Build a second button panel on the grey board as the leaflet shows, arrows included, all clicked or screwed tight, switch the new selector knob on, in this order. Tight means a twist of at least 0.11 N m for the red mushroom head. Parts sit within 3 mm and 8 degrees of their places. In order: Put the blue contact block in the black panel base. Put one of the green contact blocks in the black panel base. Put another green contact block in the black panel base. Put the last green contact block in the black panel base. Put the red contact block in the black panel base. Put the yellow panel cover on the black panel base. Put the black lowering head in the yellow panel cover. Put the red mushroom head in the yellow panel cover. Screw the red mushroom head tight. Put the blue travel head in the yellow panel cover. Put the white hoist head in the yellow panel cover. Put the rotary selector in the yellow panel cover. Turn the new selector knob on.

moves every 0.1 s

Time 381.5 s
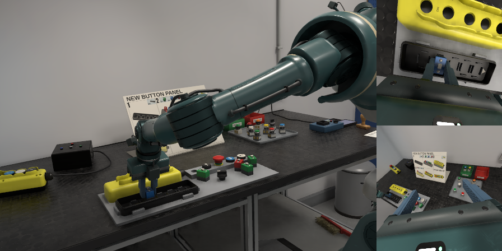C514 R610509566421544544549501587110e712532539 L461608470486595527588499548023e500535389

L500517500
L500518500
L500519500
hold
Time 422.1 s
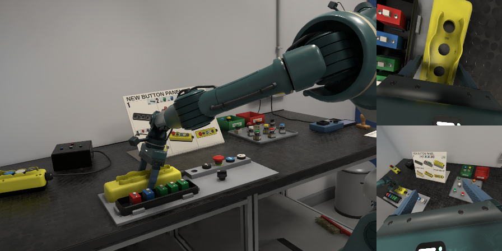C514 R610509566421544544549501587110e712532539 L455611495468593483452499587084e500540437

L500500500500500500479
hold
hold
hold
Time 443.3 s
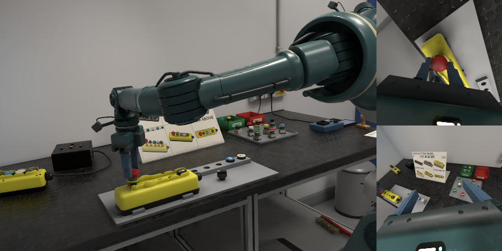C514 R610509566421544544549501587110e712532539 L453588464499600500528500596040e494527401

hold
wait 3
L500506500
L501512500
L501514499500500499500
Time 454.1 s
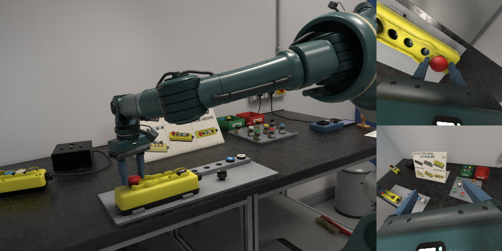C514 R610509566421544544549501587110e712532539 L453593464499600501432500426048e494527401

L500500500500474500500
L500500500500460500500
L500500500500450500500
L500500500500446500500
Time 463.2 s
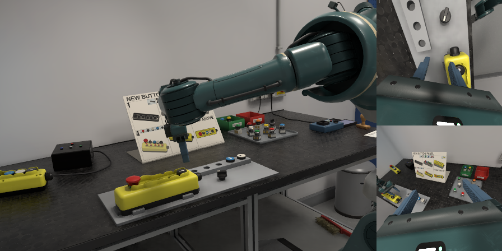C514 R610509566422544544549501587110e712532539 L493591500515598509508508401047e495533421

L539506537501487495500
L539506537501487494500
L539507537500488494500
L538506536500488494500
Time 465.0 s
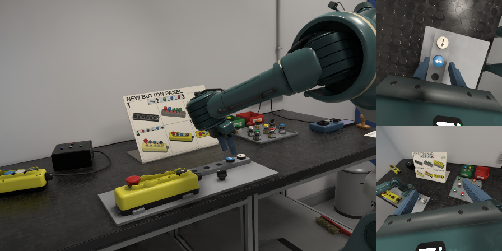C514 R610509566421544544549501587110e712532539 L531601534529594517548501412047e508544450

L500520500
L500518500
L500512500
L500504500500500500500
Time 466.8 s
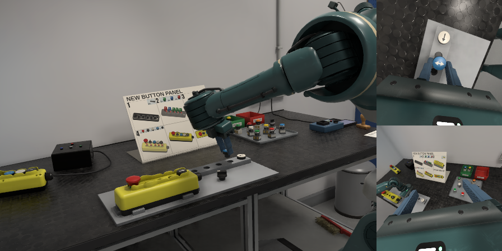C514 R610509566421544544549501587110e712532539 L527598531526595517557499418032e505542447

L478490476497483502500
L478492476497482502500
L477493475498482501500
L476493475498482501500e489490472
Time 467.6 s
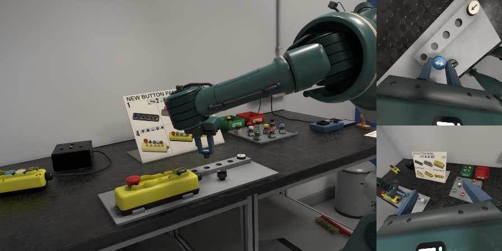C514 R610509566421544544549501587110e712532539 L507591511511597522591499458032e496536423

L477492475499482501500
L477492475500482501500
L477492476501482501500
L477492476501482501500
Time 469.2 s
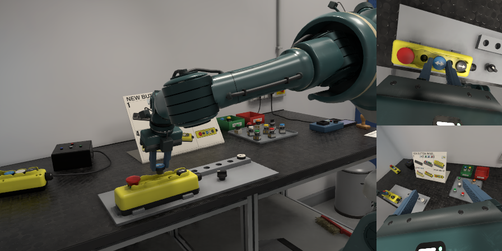C514 R610509566421544544549501587110e712532539 L471589474484594530588500548032e498525386

L500506500
L500500500
L500500500
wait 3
L501506499
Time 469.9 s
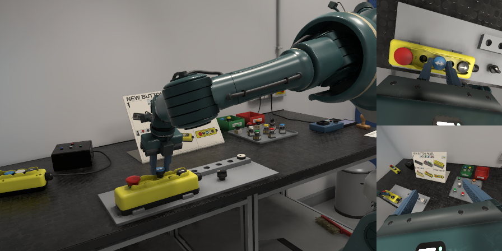C514 R610509566421544544549501587110e712532539 L471591474483594530588500548032e498526386

L501513499
L501516499
L500515500
L500518500
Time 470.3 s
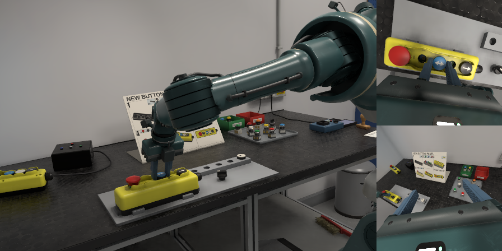C514 R610509566421544544549501587110e712532539 L471596474483594530588500548032e498527387

L500519500
L500518500
L500514500
L500510500
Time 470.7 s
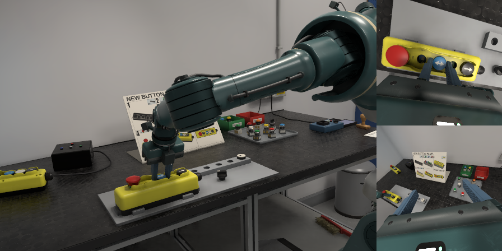C514 R611509566421543544549501587110e712532539 L471597474483593531588500548032e499527387

L500504500
L500498500
L500494500
L500493500
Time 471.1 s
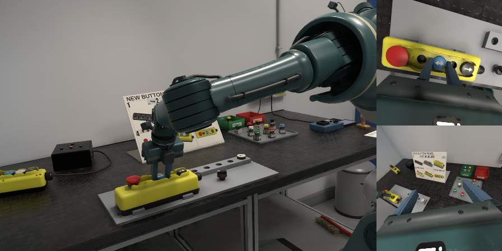C514 R610509566422544544549501587110e712532539 L471597474484594530588500548032e498527387

hold
L500496500
hold
hold
hold
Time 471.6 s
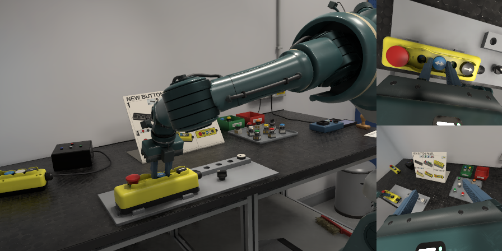C514 R610509566422544544549501587110e712532539 L471595474484594530588500548032e498527387

L500502500
L500507500
L501510500
L501510499
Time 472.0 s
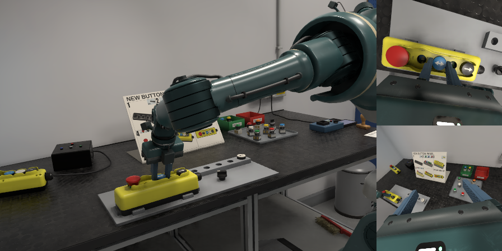C514 R610509566421544544549501587110e712532539 L471597474483594530588500548032e498528387

hold
hold
L501505499
L500501500499500499510
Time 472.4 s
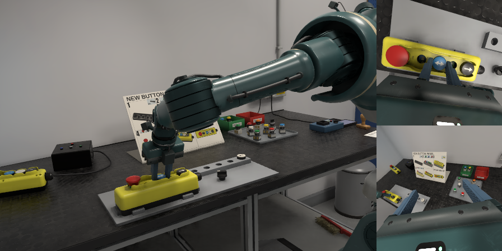C514 R610509566421544544549501587110e712532539 L471597474483594531588500548032e499527387

L500500500499500499507
L501500500
hold
hold
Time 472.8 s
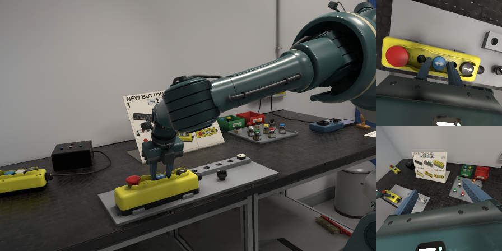C514 R610509566421544544549501587110e712532539 L471597474483594530588500548039e498528387

hold
hold
L500487500
L503476503499500500509e499490498
L514478515498500499500
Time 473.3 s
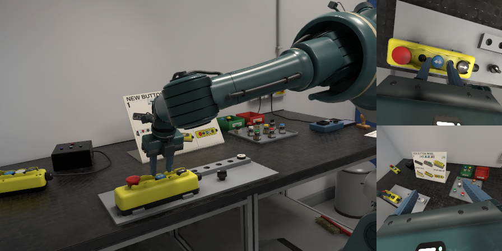C514 R610509566421544544549501587110e712532539 L473590475483594529588500548043e498526387

L528489528497500498500
L536499537496501497500
L538504538495501497500
L538505538495500497500
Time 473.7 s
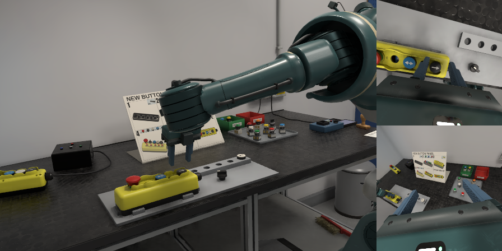C514 R610509566422544544549501587110e712532539 L488590490487596523588500547048e495531400

L539505538495500497500
L539505538495500497500
L539505539495500498500e502510550
L539506539495500498500
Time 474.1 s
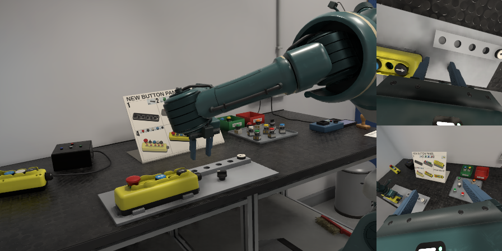C514 R610509566422544544549501587110e712532539 L505592506491598516588501548048e496537420

L538505538496500497500
L539505538496501497500
L539505538496501497500
L539505539495500497500
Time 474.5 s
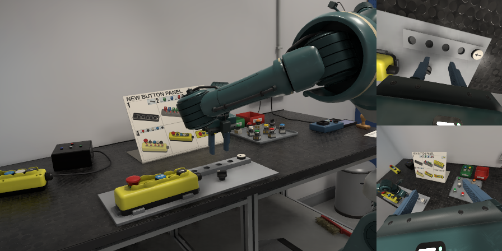C514 R610509566422544544549501587110e712532539 L521595521495599509588500547048e502540441

L539505538495500497500
L539505538496500498500
L537506536496500498500
L529509529497500498500
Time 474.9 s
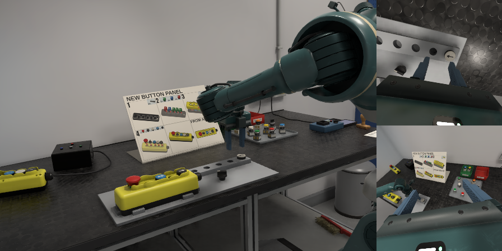C514 R610509566422544544549501587110e712531539 L538597537498600502588500547048e515542462

L520512520498501499500
L510509510
hold
hold
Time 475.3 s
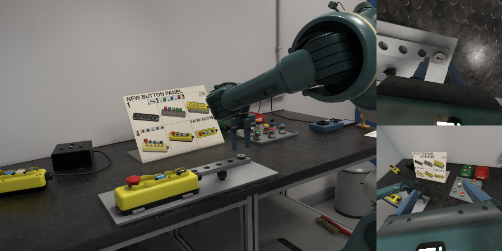C514 R610509566422544544549501587110e712532539 L542600540499600501589501546048e521542468

hold
hold
L500508500500498499500
L500515500
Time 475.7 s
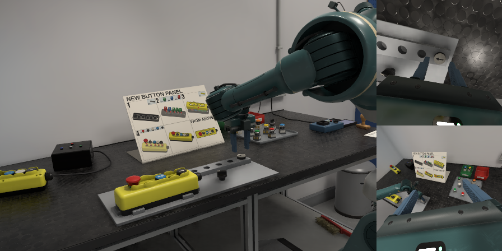C514 R610509566421544544549501587110e712532539 L542602540500600501588500548048e521543468

L501518500500498500500
L501515501
L500510500
hold
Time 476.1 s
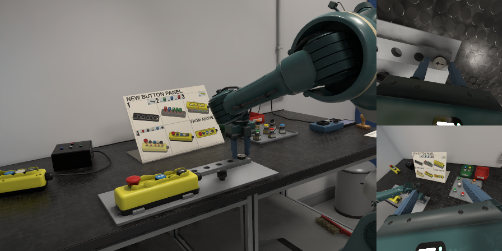C514 R610509566421544544549501587110e712532539 L542607540499600501587500549048e523545468

hold
L500500500500500500474
hold
hold
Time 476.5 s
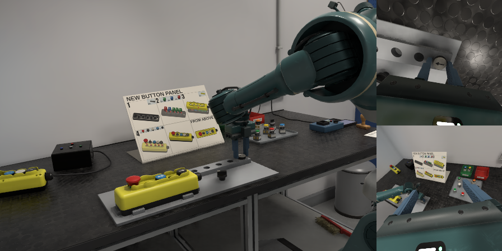C514 R610509566421544544549501587110e712532539 L542607540499600501587500549033e523545468

hold
hold
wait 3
L499488499
L497476497
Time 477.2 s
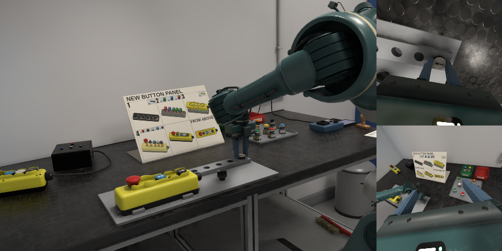C514 R610509566421544544549501587110e712532539 L542606540499600501587500549031e522545468

L485472486
L474477473
L466484465
L465488463
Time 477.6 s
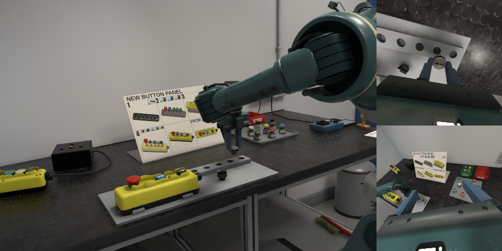C514 R610509566421544544549501587110e712532539 L532596531499600502587500549031e511541458

L464490462
L464491462
L463491462
L463491462
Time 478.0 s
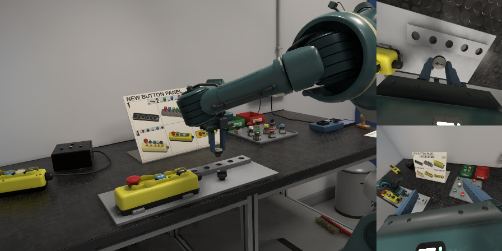C514 R610509566421544544549501587110e712532539 L516592515499600501587500549031e501538441

L464491462
L464491462
L464490462
L464490463
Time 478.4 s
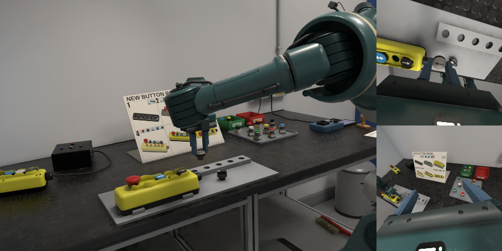C514 R610509566421544544549501587110e712532539 L501588499499600501587500549031e495534424

L464491462
L463491462499501500500
L464494463
L467501466
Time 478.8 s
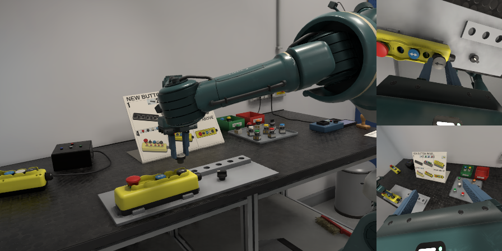C514 R610509566421544544549501587110e712532539 L485584484500600501588500548031e494530409

L479513478
L492521491
L499517499
L500507500
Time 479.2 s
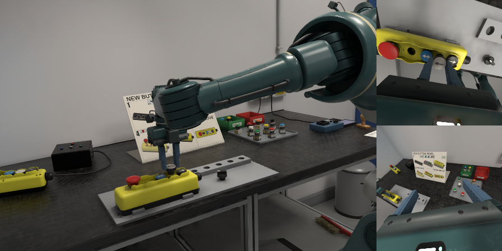C514 R610509566421544544549501587110e712532539 L479590478500600500588500548031e495531405

hold
hold
hold
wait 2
L500506501500499500500
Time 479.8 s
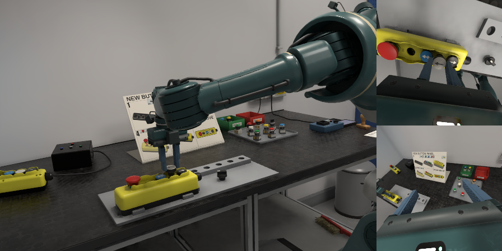C514 R610509566421544544549501587110e712532539 L479591478500600500588500548031e495531404

L501511501
L501513501
L500511500
L500509500
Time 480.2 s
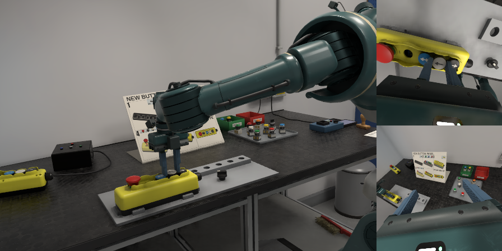C514 R610509566421544544549501587110e712532539 L479595478499600500587500549031e495532405

hold
L500503500
L500501500
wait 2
L500501500500500500510
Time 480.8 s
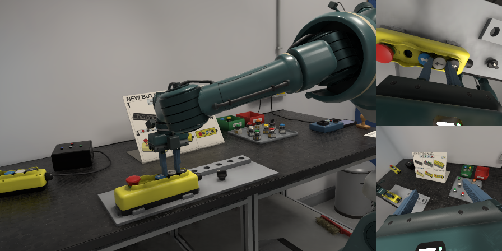C514 R610509566421544544549501587110e712532539 L479595478499600500587500549031e495532405

L500501500500500500507
hold
hold
L500500500
L500496500
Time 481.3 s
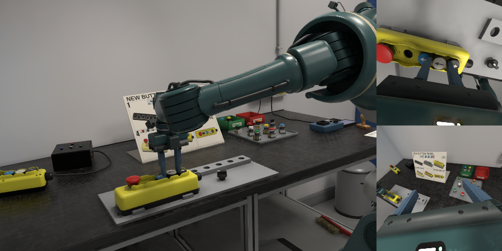C514 R610509566421544544549501587110e712532539 L479595478499600500587500549038e495532405

L500491500500500500476
L500492499
hold
L500500500
